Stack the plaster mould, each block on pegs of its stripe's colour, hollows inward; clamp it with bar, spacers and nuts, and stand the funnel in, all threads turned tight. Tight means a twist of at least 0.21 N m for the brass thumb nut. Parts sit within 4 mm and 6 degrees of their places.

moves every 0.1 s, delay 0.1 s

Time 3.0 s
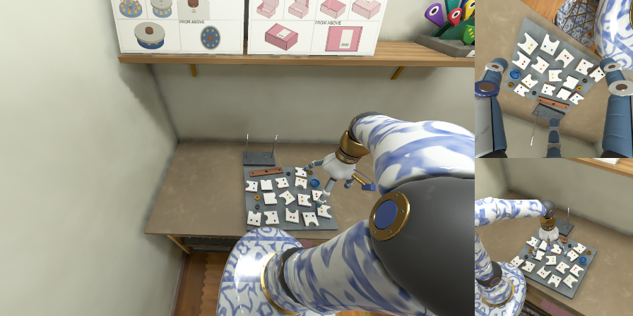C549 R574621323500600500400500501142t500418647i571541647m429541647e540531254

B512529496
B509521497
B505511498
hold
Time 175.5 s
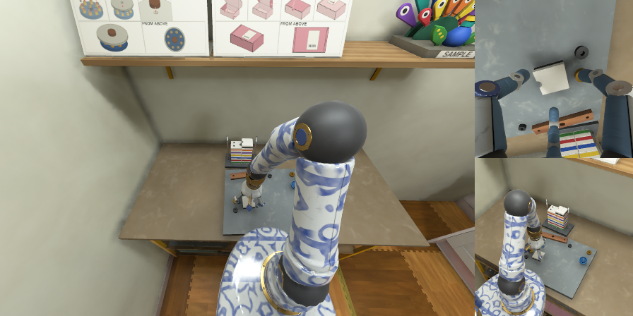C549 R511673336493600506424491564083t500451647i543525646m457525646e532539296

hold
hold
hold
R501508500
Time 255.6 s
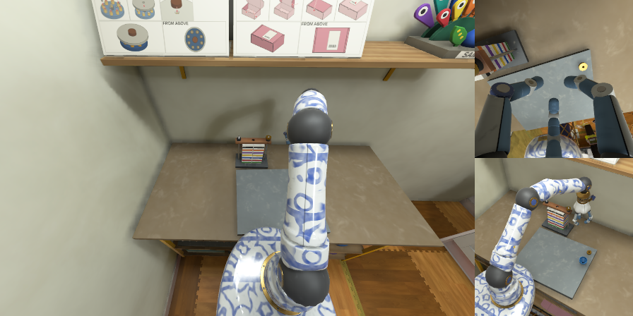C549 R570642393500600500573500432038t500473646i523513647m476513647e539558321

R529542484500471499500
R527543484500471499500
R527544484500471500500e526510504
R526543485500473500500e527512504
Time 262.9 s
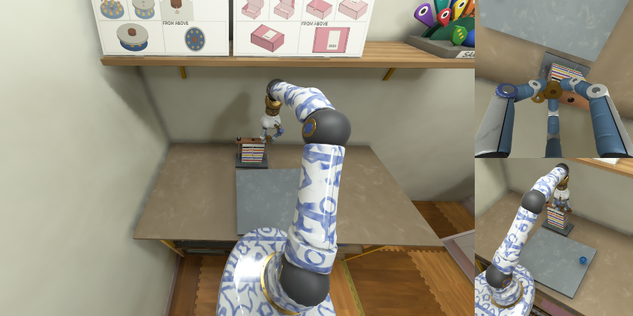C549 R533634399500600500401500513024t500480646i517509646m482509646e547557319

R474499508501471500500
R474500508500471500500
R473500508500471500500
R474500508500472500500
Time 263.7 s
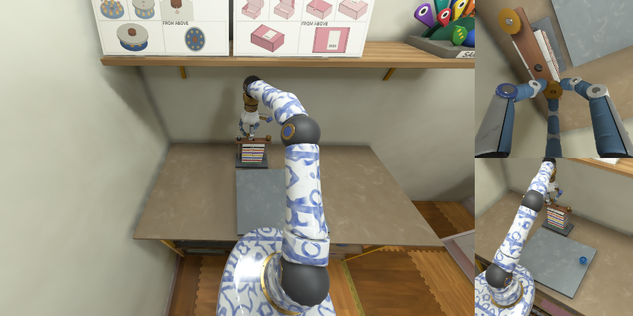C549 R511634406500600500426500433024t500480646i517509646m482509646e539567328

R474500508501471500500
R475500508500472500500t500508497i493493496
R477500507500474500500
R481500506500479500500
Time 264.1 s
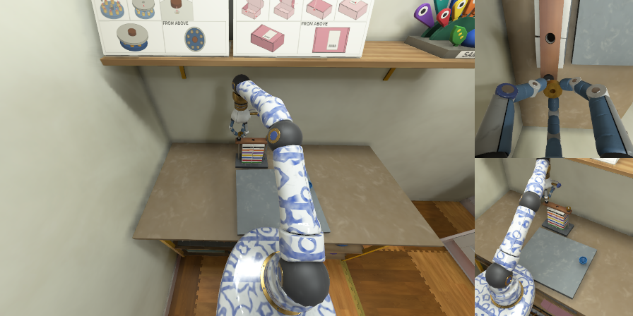C549 R500634409500600500459500409024t500479646i517509646m482510646e531575333

R489499503500488500500
hold
hold
hold
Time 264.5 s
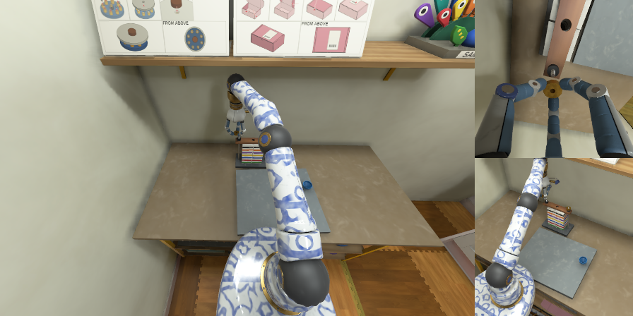C549 R496634410500600500474500403024t500479646i517509646m483510646e526580335

R505502501
R509504502t500509496i493493496m506494497
R509505502
R505506501
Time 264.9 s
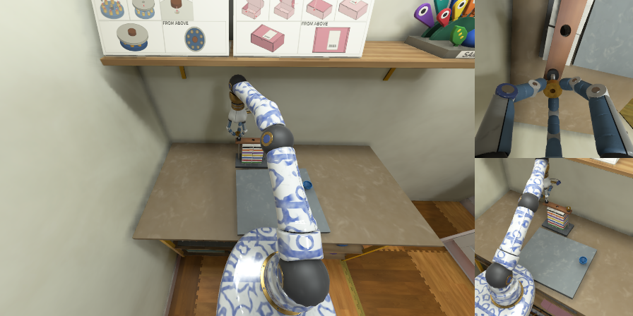C549 R498635411500600500473500404024t500479646i517509646m482510646e527580335

R502506501
R501505501
R501504500
R501504500
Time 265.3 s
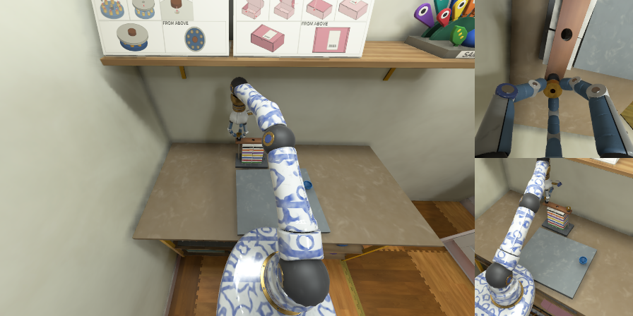C549 R499638411500600500473500404024t500479646i517509646m482510646e528580335

hold
hold
hold
R500502499
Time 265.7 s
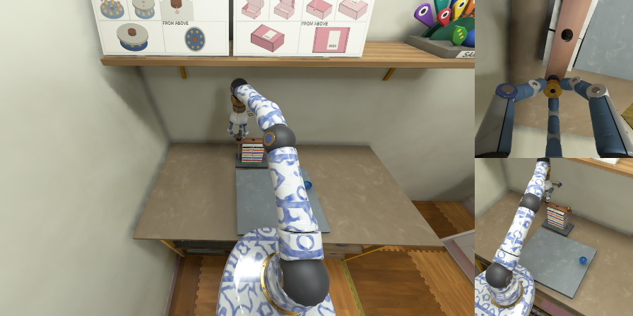C549 R499639411500600500473500404024t500479646i517509646m482510646e529580335

R500504499
R500505500
R500505500m505493497
R500503500
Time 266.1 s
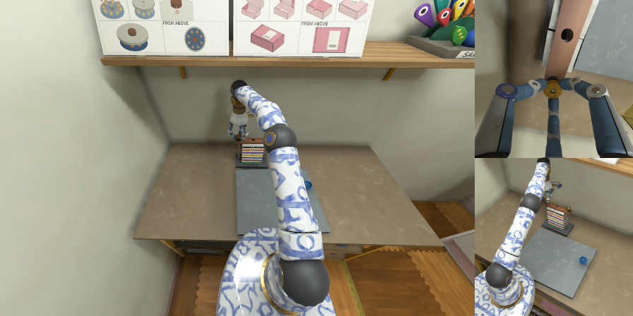C549 R499640411500600500473500404024t500479646i517509646m482510646e529580335

hold
Ri494494497
hold
R500502500500503500500t500511495i492493496m507492496
R500502500500516500500t500512495i490491495m509491495
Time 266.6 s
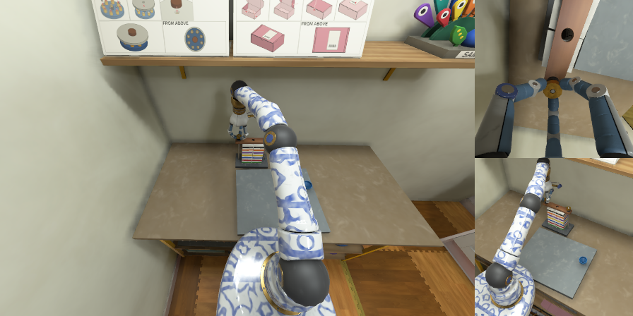C549 R499641411500600500473500404024t500479646i517509646m482509646e529580335

R500501500500532500500t500513495
R500501500500544500500t500512495i490491494m509490495
R500501500500551500500e500500499
R500501500500554500500
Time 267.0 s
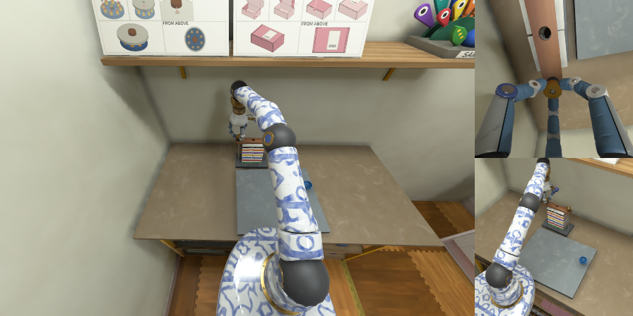C549 R499641411500600500431500428023t500479646i516508646m482509646e529579335

R501501501500554501500
R501501500500554501500
R501501500500553500500
R501502500500553500500
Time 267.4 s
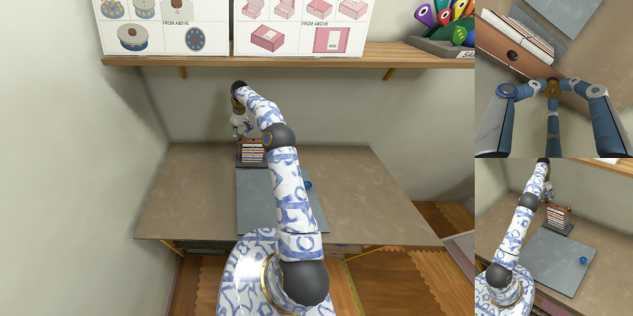C549 R499641411499600500400499498023t500479646i516509645m482509646e528578334

R501501500500554500500
R502501499500554500500
R502501499500554500500t500513494i492491495
R502501499500554501500
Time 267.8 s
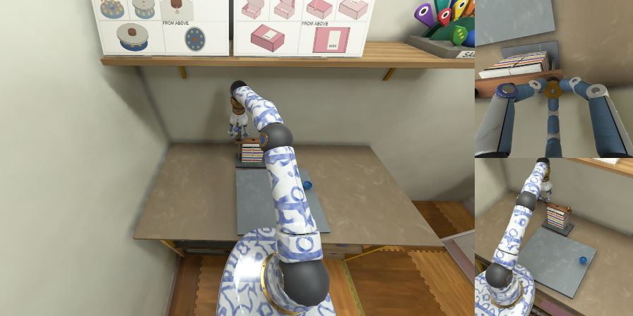C549 R499641411500600501427500569023t500480645i516509645m482510646e526577333

R501501499500554501500
R501501499499554500500
R501501499499554500500
R501501499500554500500
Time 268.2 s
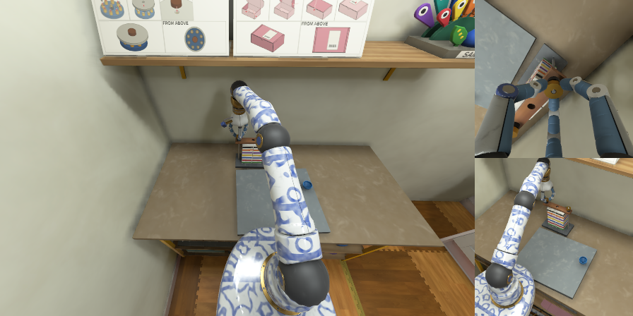C549 R499641411500600500506500600023t500481645i517509646m483510646e523577333

R501501498500554501500t500511495i490490494
R500501498500554501500
R500501498500555500500
R500501498500554500500
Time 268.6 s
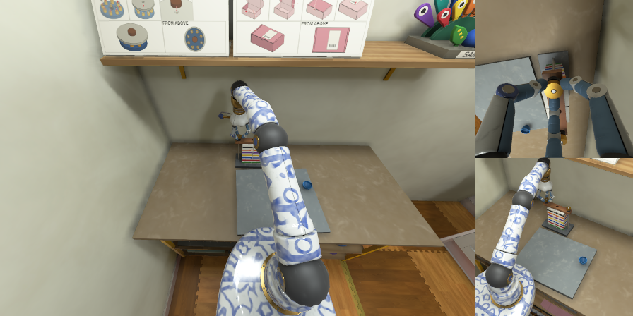C549 R499641411500600501568500573023t500481645i517509646m483510646e521576332

R500501499500554501500
R500501499500554501500
R499501499499554500500i489492494m507488495
R499501499499554500500
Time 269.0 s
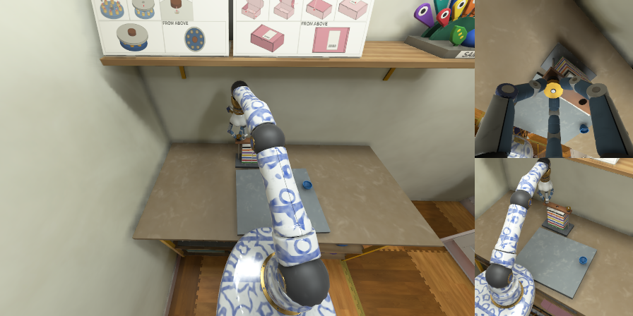C549 R500641411500600501600500503023t500480645i518508646m484510646e519576332

R499501499500554500500
R499501499500554500500
R499501499500552500500t500509496i492494496m506493496
R499501499500549501500t500503499i497498499m502497499
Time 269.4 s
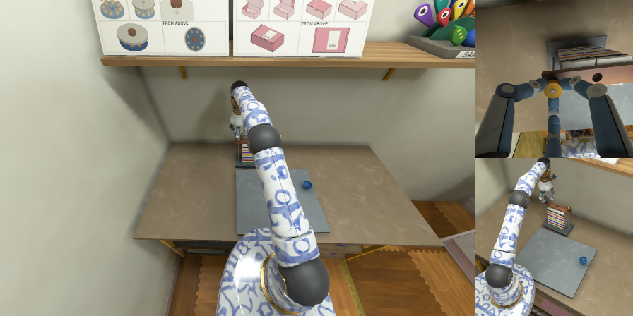C549 R500641411500600500574500433023t500480646i517508645m483509646e517577332

R499501499500542500500t500499500i501500500m499500500
R499501500500524500500t500499500i501501500m499501500
R499501500500509500500t500499500i502501500m498501500
Rt500498500i502501500m498501500
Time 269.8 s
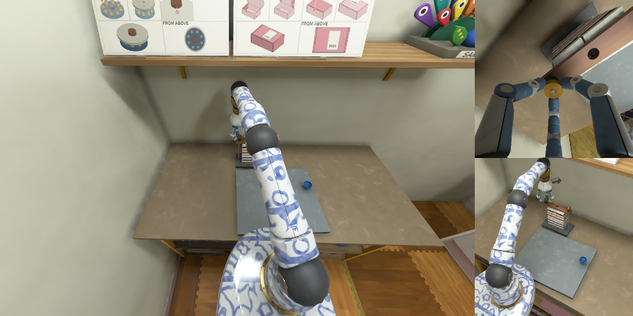C549 R499641411500600500534500406028t500477646i519509646m482511646e515577331

Rt500498500i502501500m498501500
R500500500500497500500
R500500500500483500500t500499500i502502500m497501500
R500500500500466500500t500499500i502502500
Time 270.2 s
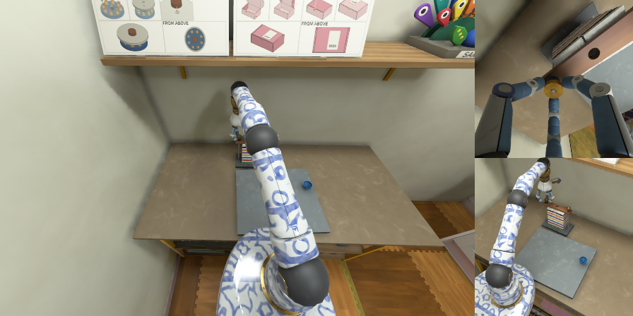C549 R499641411500600500543500410032t500475646i521510646m480512646e515577331

R500500500500454499500t500498501i501502501m498501501
R500499500500447499500i501502501e508499502
R501499500500444500500
R501499500500444500500
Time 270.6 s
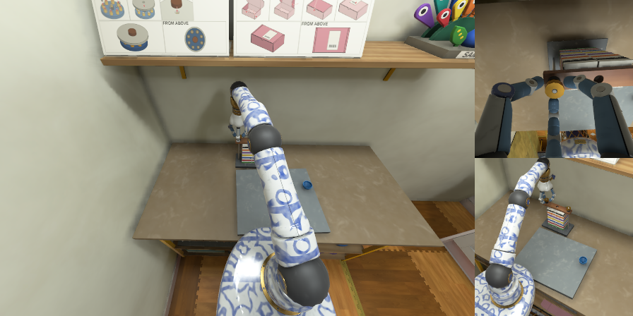C549 R499641411500600500588500453036t500474647i523513647m477513647e517577332

R500500500500443500500
R499500500500443500500
R501500500500443500500
R501500500500444500500
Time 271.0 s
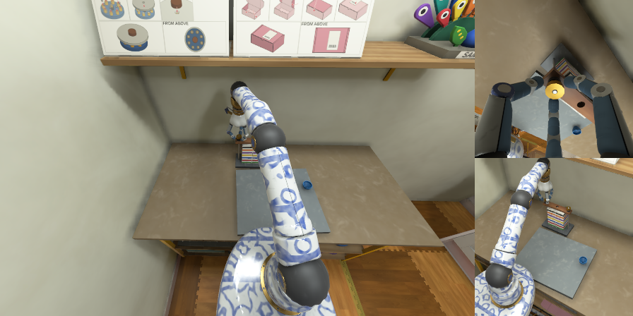C549 R499641411500600500590500543037t500473647i523513647m477513647e521576332

R500500500500444499500
R500500500500444499500
R500500500500443500500
R500500500499443500500
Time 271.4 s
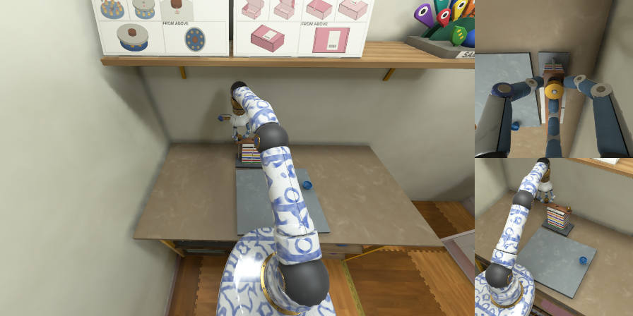C549 R499641411500600500539500592037t500473647i523513647m477513647e522576332

R501500500499443499500
R500500500500443499500
R500499500500444500500
R500499500500443500500
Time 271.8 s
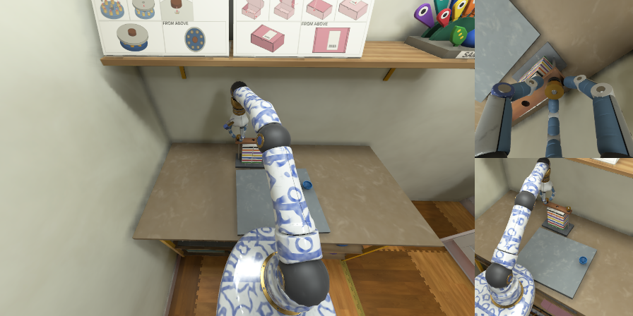C549 R499641411500600500449500586037t500473647i523513647m477513647e524577334

R500500500500443500500
R500500500500443500500
R500500500500443499500
R500500500500443499500
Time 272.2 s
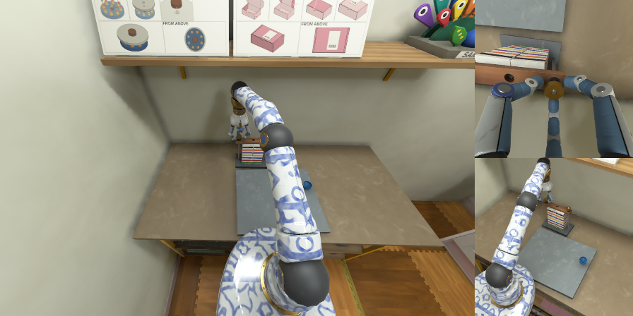C549 R499641411500600500405500530037t500473647i523513647m477513647e526578334

R500500500500443500500
R500500500500443500500
R501500500500444499500
R500499500500444499500
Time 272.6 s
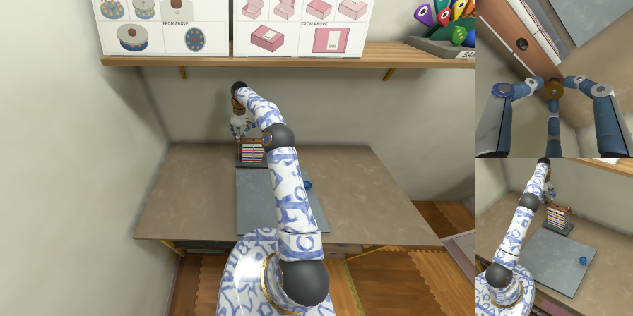C549 R500642411500600500419500441037t500473647i523513647m477513647e528579335

R500499500500444500500e506505503
R500500500500444500500t500504500i497499500m503499500
R501500500500449500500t500506500i495497500m505497500
R500500499500457499500t500506500
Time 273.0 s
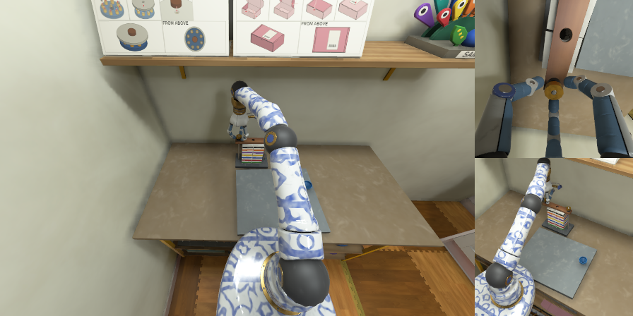C549 R499641411500600500477500403034t500475647i522513647m479512647e530580335

R500499499500474500500t500506500i495497500m505497500
R500500500t500501500m503499500
R500500500500499500500t500506497i494497497m507497497
Rt500510495i489494494m513494493
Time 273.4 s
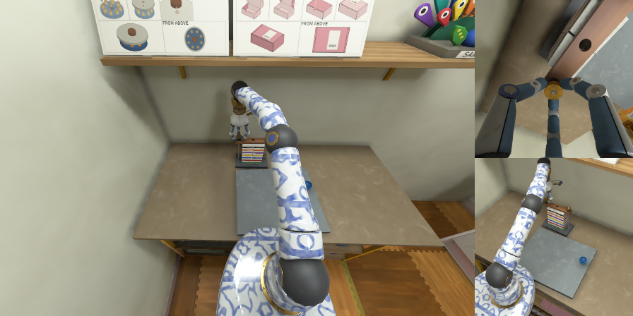C549 R500641411500600500509500400025t500479647i517510647m481510647e530581336

R500500500500503500500t500513494i486492492m517491491
R500499500500517500500
R500499499500533500500
R500499499500546500500t500510496i488495494m513491493
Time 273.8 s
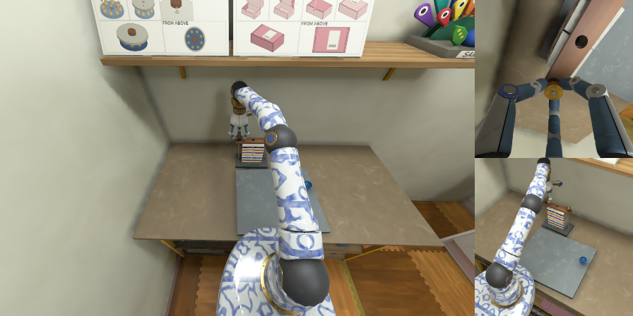C549 R499641411500600500492500400023t500480646i517508646m483511647e530581336

R500499500500553500500t500509496i489496495m511492494
R500499500500554500500t500510495i487496494m513491493
R500499500501554500500t500512495i485495493m514490492
R500499500501556500500m514489492
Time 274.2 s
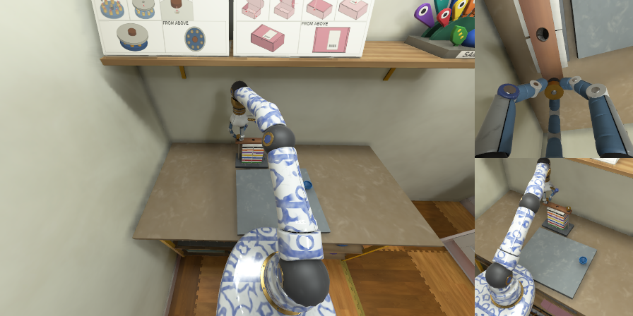C549 R500641411500600500425500433023t500481646i517508646m483511647e528580335

R500499500500555501500t500511495
R500499500500555501500
R500499500500556500500
R500499500500556500500
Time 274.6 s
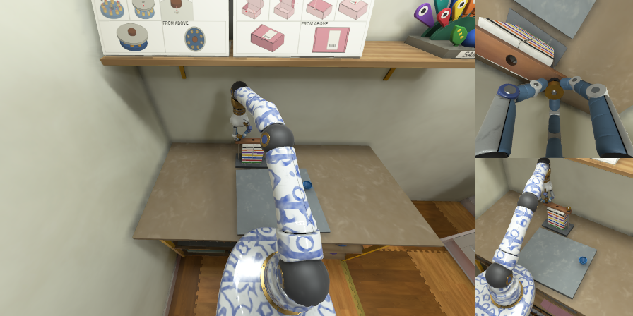C549 R499641411500600500400500508023t500481646i517509646m483511647e527578334

R500499500500555501500
R500499500500556501500i484496493m513488492e499499499
R500499500500555500500
R501499500500555500500
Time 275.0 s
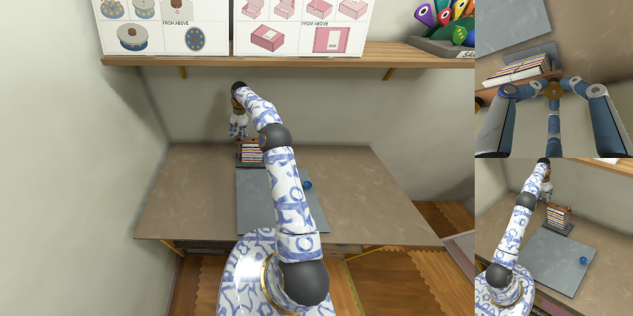C549 R499642411500600500438500578023t500481646i517509646m483510647e525578334

R501499500501555500500
R501499500501556500500
R501499500500555500500
R501499500500555501500
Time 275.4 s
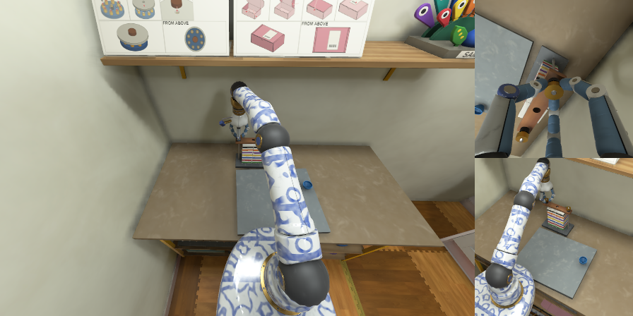C549 R499642411500600500514500599023t500481646i517509646m483510647e523577333

R501499500500555501500
R501499500500555500500
R501499500500556500500
R501499499500555500500
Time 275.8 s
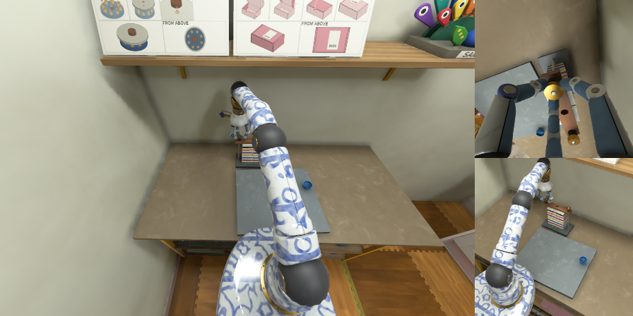C549 R499642411500600500581500558023t500480646i516509646m483510647e521577333

R501499499500555500500
R501499499500555500500
R501499499500556500500
R500499499500555500500
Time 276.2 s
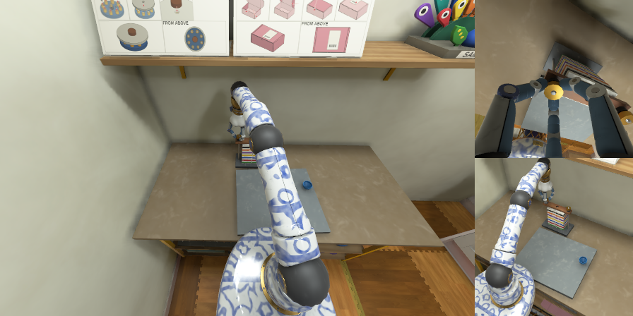C549 R499642411500600500598500481023t500480646i516509646m482510647e519577332

R500499499500554500500t500509496i489497495m511492494
R500499499501550500500t500503499i496499499m504497498
R500499499501542500500t500499500i501500500m499500500
R500499499500526500500t500499500i501501500m499500500
